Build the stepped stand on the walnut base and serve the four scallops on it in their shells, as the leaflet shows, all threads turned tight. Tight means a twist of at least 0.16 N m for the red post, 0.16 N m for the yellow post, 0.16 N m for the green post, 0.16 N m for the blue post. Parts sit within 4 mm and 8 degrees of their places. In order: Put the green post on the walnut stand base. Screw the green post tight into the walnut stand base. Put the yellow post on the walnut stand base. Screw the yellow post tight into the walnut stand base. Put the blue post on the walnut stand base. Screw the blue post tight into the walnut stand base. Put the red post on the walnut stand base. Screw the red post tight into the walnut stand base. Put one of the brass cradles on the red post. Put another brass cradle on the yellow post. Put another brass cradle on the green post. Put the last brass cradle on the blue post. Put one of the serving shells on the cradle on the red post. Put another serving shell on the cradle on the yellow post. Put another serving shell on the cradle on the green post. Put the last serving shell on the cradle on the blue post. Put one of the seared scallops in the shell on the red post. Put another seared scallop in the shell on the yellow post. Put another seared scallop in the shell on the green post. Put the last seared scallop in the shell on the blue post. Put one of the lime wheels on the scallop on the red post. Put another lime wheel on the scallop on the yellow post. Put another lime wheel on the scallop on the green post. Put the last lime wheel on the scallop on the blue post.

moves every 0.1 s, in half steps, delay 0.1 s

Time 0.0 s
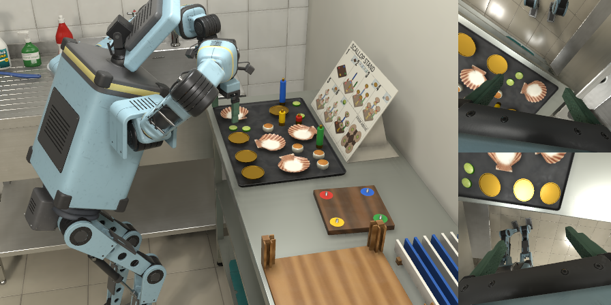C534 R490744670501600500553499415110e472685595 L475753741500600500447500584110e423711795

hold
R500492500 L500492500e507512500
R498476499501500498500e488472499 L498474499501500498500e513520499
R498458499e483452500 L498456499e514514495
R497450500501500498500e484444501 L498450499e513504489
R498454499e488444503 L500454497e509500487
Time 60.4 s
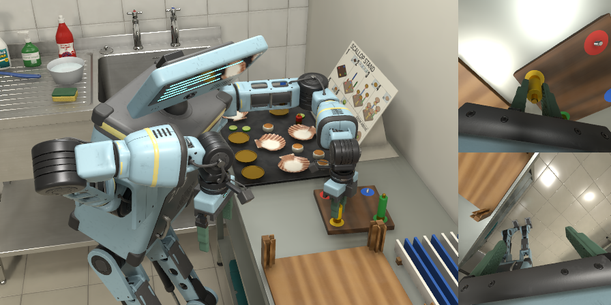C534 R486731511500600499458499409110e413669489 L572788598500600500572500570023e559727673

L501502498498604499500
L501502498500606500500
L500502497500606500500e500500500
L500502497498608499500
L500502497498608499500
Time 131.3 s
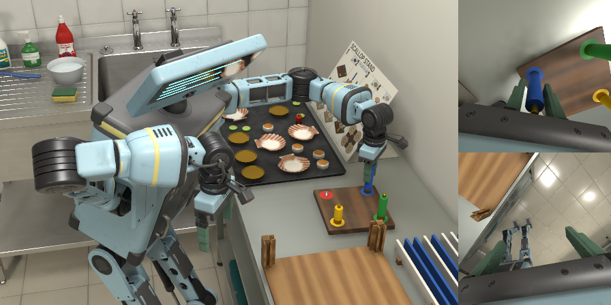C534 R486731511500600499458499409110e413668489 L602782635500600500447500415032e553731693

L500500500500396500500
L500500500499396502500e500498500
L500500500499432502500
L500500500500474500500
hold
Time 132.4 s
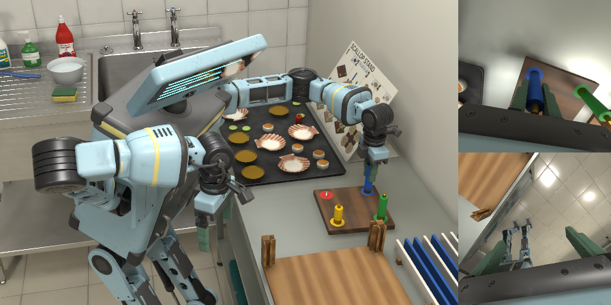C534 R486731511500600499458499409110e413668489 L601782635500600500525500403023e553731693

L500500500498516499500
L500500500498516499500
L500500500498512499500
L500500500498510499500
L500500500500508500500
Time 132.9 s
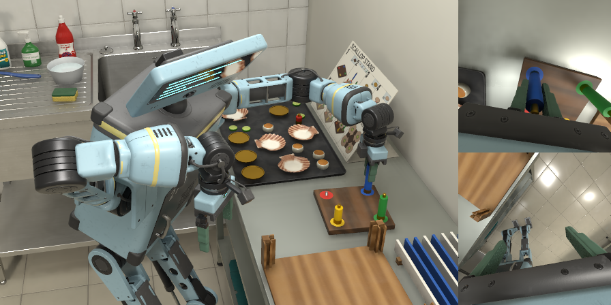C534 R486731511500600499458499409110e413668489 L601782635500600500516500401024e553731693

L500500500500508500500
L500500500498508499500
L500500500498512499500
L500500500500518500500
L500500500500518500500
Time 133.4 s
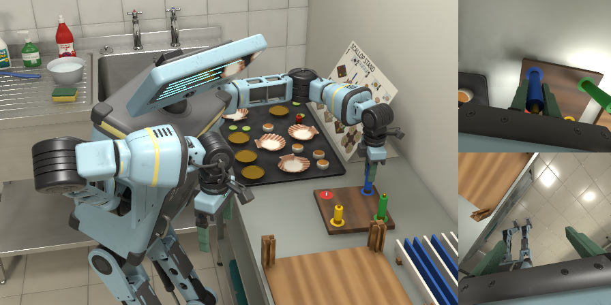C534 R486731511500600499458499409110e413668489 L601782635500600500508500400023e553731693

L500500500500498500500
hold
hold
hold
hold
L500500500500498500510
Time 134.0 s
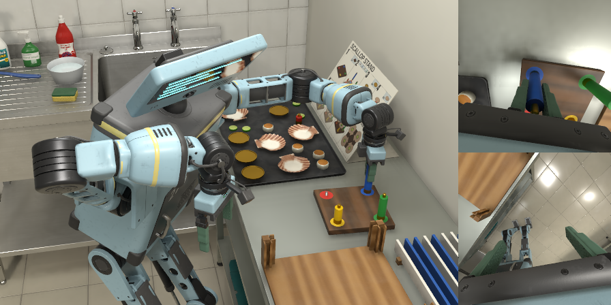C534 R486731511500600499458499409110e413668489 L601782635500600501504501400023e553731693

hold
hold
hold
hold
hold
L500482500
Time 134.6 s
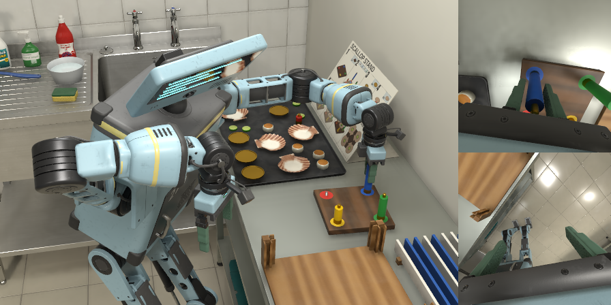C534 R486731511500600499458499409110e413668489 L601782635500600501505501400033e553731693

L500462500
L500446500
L499440502
L497428508
L493426520500498500507
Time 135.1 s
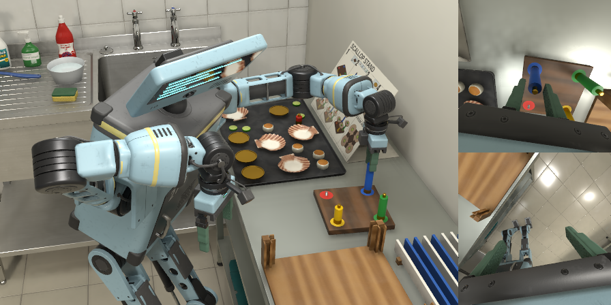C534 R486731511500600499458499409110e413668489 L601772635500600500505500400033e553728693

L479454552500492500500
L466486584499482502500e462492576
L461508601499468502500
L461514601500458500500
L463520599500450500500
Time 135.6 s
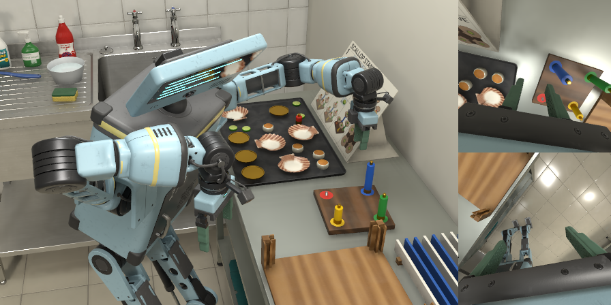C534 R486731511500600499458499409110e413668489 L594763654500600500523500403040e546724707

L464518597499444502500
L463520599500440503500
L463520599502440501500
L463520599500440500500
L463518599499442502500
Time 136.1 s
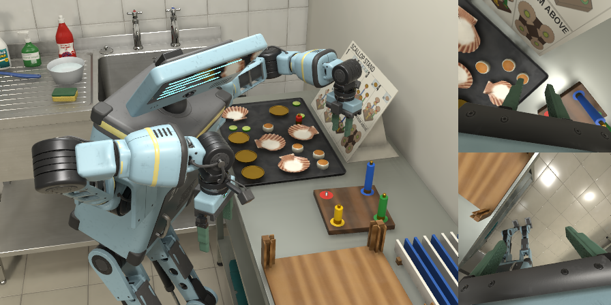C534 R486731511500600499458499409110e413668489 L585767678500600500566500425040e528726727

L461518601499442502500
L463518599500442500500
L463520599500440500500
L463520599502440501500e427502529
L461520601502440501500
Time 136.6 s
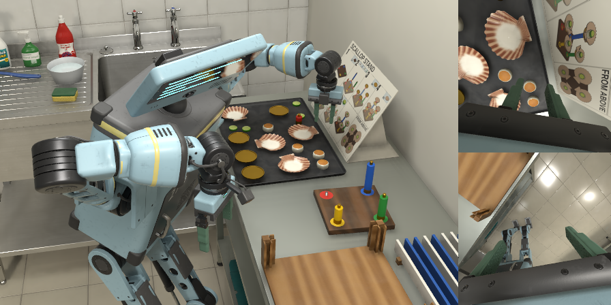C534 R486731511500600499458499409110e413668489 L574772705500600500596500472040e506725739

L463520599500442500500
L463520599500446500500
L463520599499452502500
L464524597500462500500
L467528590502474501500e459504505
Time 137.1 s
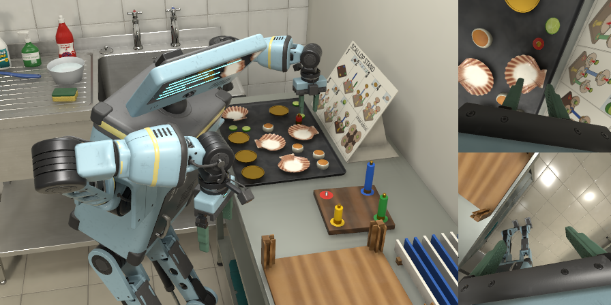C534 R486731511500600499458499409110e413668489 L563778735500600499596500527040e488724744

L473534567502488501500
L484536543500496500500
L492522521
L498506506
hold
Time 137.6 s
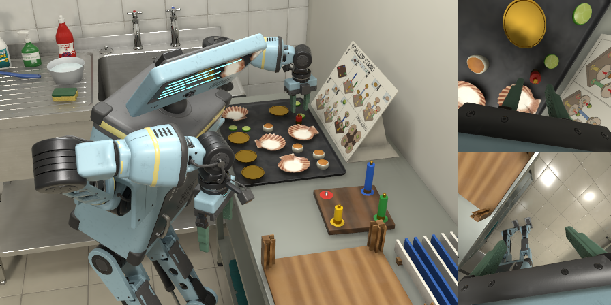C534 R486731511500600499458499409110e413668489 L558786748500600500593500536040e482725745

hold
L500506500501490498500
L502516501501480498500
L502534501500484500500
L502546501
L500546500500498500500
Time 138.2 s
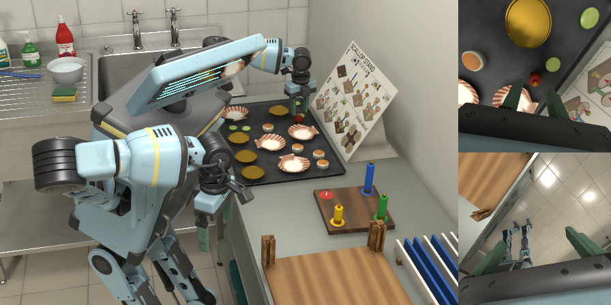C534 R486731511500600499458499409110e413668489 L558789748500600500590500545040e482725745

L500538500
L500520500
L500506500
hold
L500500500500500500472
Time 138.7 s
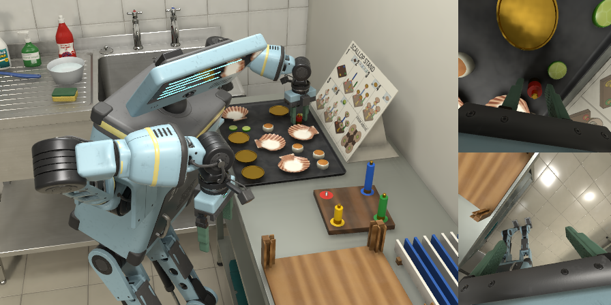C534 R486731511500600499458499409110e413668489 L558797748500600500589500545040e483725745

hold
hold
hold
hold
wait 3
L499478494e494506501
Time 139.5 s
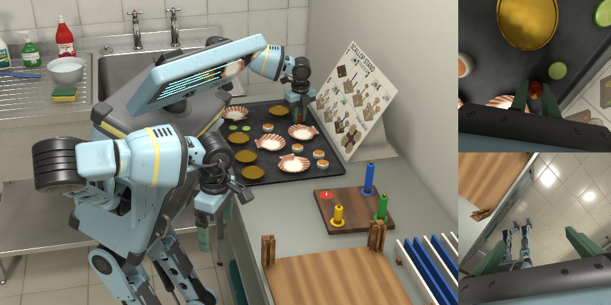C534 R486731511500600499458499409110e413668489 L558797748500600500589500545023e483725745

L501456486500498500500
L503450458500488500500
L507454426499476502500
L510466405499460502500
L510480398499444502500e524502498
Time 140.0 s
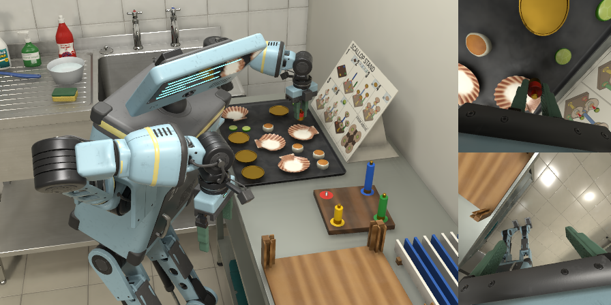C534 R486731511500600499458499409110e413668489 L558789742501600500586499551023e483725745

L509490395499432502500e532506496
L511494394499426502500e538506495
L509496393499422502500
L509496393499422502500
L509496393499422502500
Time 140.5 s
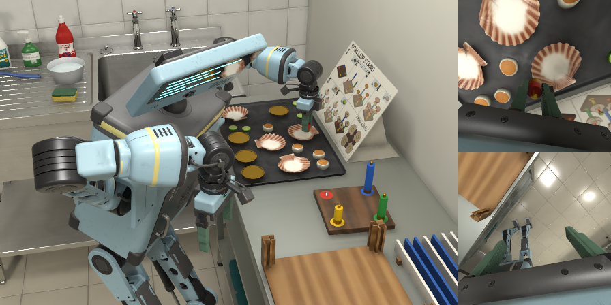C534 R486731511500600499458499409110e413668489 L561785714500600501544500590023e492725743

L508496397500422500500
L509496395500420500500
L509496395497422500500
L509496395497422500500
L509496395500422500500
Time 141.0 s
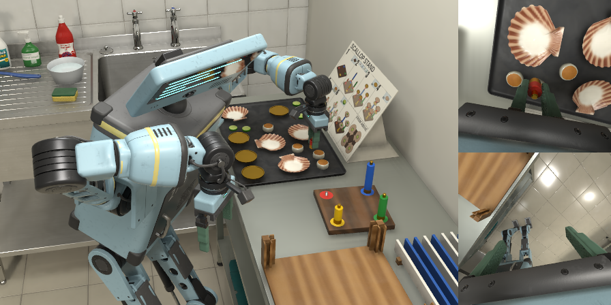C534 R486731511500600499458499409110e413668489 L564784682500600500466500594023e511726737

L509496395500422500500
L509496395499424502500e581506440
L508496394499428502500e580502432
L509498395500434500500e576500427
L508504397500450500500
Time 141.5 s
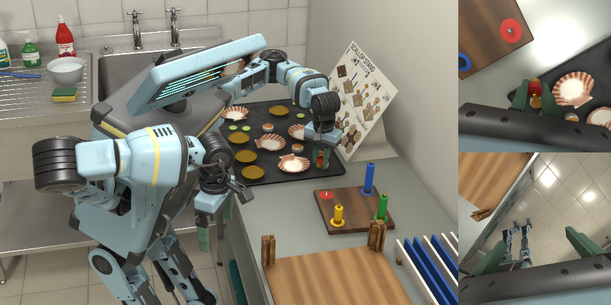C534 R486731511500600499458499409110e413667489 L566783657499600500417499555023e533728722

L509508403500466500500
L507516429498482499500
L504524454
L501518478
L499506494500500500500
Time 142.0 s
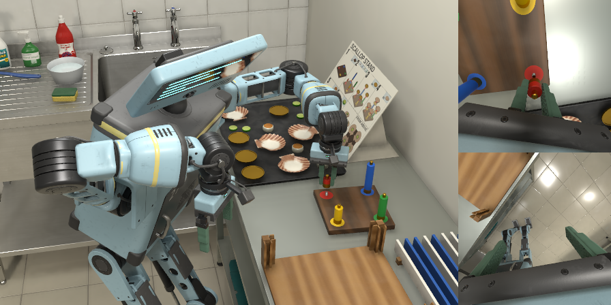C534 R486731511500600499458499409110e413668489 L569786631500600500403500524023e547731705

hold
hold
L502500501
L502504501
L502508501
L502508501
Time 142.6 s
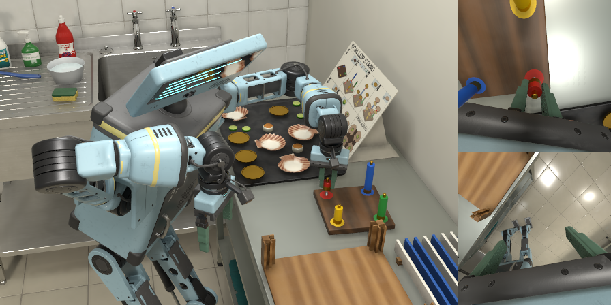C534 R486731511500600499458499409110e413668489 L569787631500600500403500524023e547731704

L500508500
L500508500
L500510500
L501510498
L501512498
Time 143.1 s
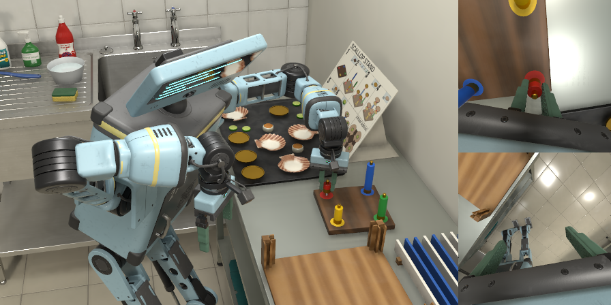C534 R486731511500600499458499409110e413668489 L569790631500600500403500524023e547732704

L500512500
L499510502
hold
L500506500
hold
L500500500
hold
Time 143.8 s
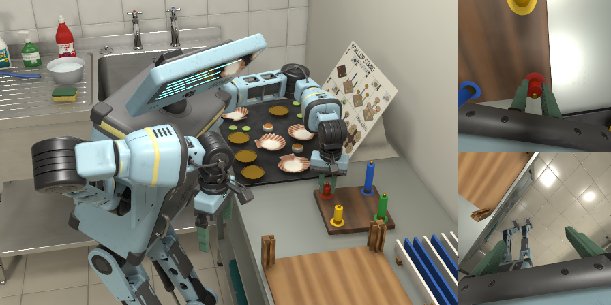C534 R486731511500600499458499409110e413668489 L569792631500600500403500524023e547733704

hold
hold
hold
hold
L500500500500544500500
L500502500500588500500
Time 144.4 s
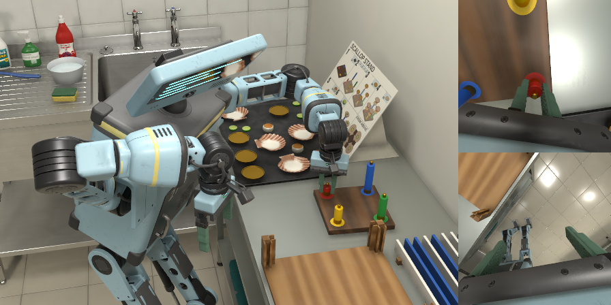C534 R486731511500600499458499409110e413668489 L569792631500600500404500527023e547733704

L500502500498604499500
L500502500498604499500e499494502
L500502500500608497500
L500502500500606497500
L500502500500606500500
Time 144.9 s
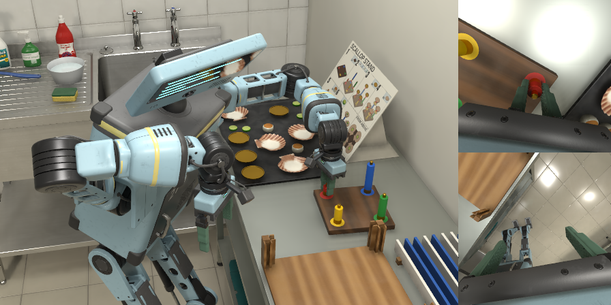C534 R486731511500600499458499409110e413667489 L569792631500600500470500595023e547733704

L500502500500606500500e500496503
L500502500498606499500
L500502500498606499500
L500502500498604499500
L500502500498606499500e500494500
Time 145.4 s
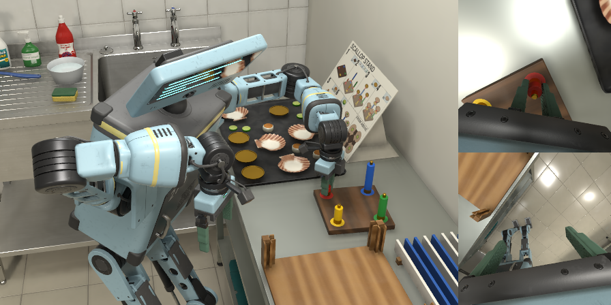C534 R486731511500600499458499409110e413668489 L569792631500600500563500578023e547733704

L500502500500608500500
L499502502500608500500
L499502502498606499500
L500502500498606499500e500494500
L500502500501606498500
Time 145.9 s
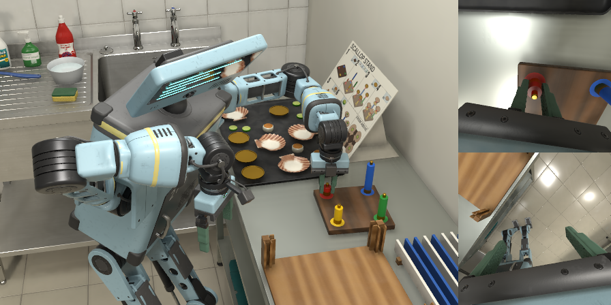C534 R486731511500600499458499409110e413668489 L569792631500600499599500489023e547732704

L502502501501606498500
L502502501498608499500
L502502501498606499500
L502502501500606497500e500494500
L502502501500606497500
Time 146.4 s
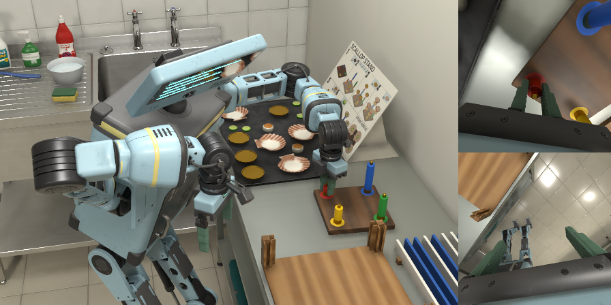C534 R486731511500600499458499409110e413668489 L569792631499600500545500411023e547732704

L502502501498608499500
L502502501498608499500
L502502501498606499500e500494500
L502502501498604499500
L502502501498606499500
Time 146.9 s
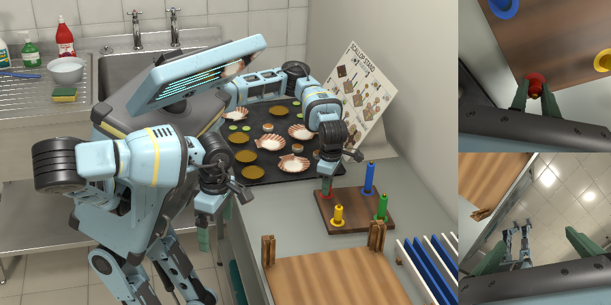C534 R486731511500600499458499409110e413668489 L569792631499600500449500414023e548731704

L500502500498600499500
L500502500498564499500
hold
hold
hold
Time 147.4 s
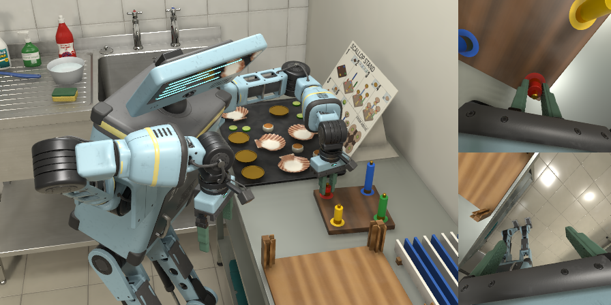C534 R486731511500600499458499409110e413668489 L569792631500600500410500456023e548731704

L500502500500500500510
L500502500500500500509
hold
hold
L500498500500474500500
L500498500500430500500e500496500
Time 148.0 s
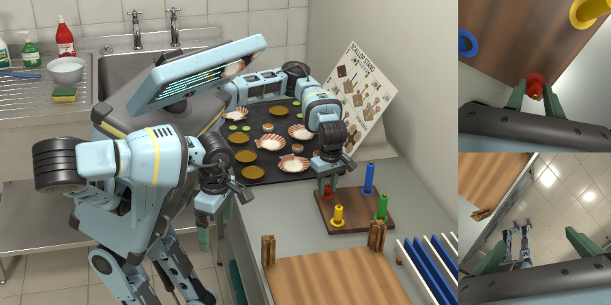C534 R486731511500600499458499409110e413668489 L569793631500600500410500456032e548731704

L502500501500400500500
L500500500500392500500
L500502500500390500500e499500502
L500500500500390500500
L500500500500390500500
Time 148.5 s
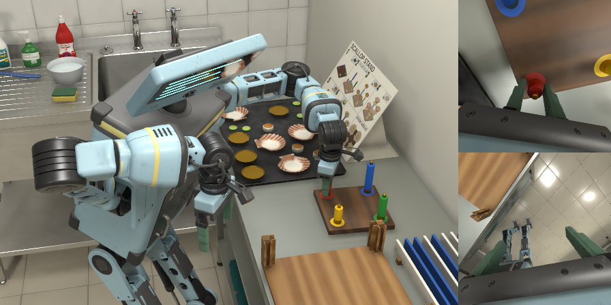C534 R486731511500600499458499409110e413668489 L569793631500600500474500403032e547731704

L500500500499388502500
L500500500499388502500e500498500
L500500500502388501500
L500500500502390501500
L500500500500390500500
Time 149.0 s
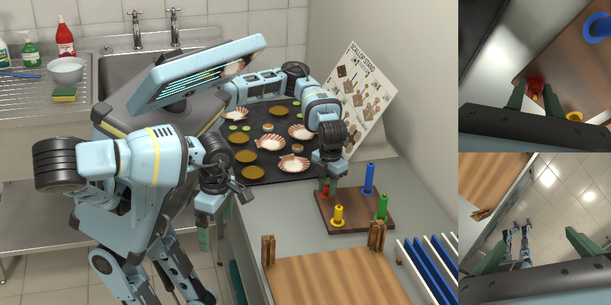C534 R486731511500600499458499409110e413668489 L569792631500600500571500429032e547731704

L500500500500390500500e500500500
L500500500499390502500
L500500500499390502500
L500500500500390503500e500500500
L500500500502390501500
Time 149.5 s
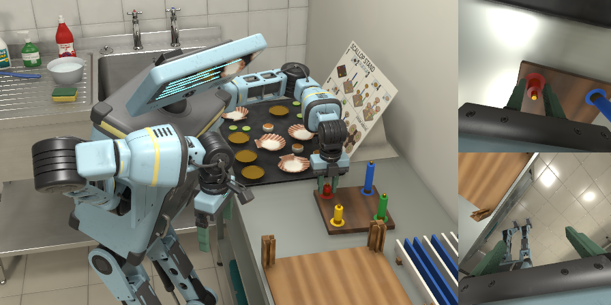C534 R486731511500600499458499409110e413668489 L569792631500600499599500515032e547732704

L500500500500388500500
L498502499500390500500
L500500500499390502500e500498500
L500500500499390502500
L500500500500390500500
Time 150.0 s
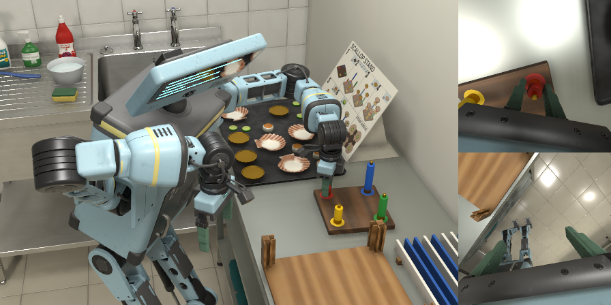C534 R486731511500600499458499409110e413668489 L569793631500600500537500593032e547733704

L500500500502390501500
L500500500500390503500e501498498
L500500500500412500500
L500500500500458500500
hold
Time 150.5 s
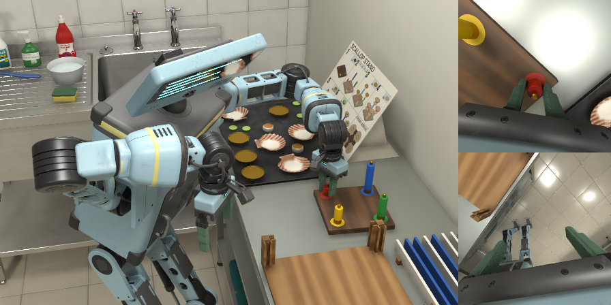C534 R486731511500600499458499409110e413668489 L569793631500600500441500580032e547733704

hold
L500500500500502500481
hold
hold
hold
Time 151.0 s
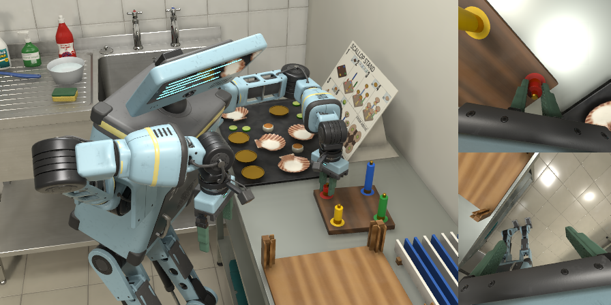C534 R486731511500600499458499409110e413668489 L569793631500600500433500574023e547733704

L500500500500524500500
L500500500500568500500
L500500500498600499500
L500500500498610499500e500496500
L500500500500610497500
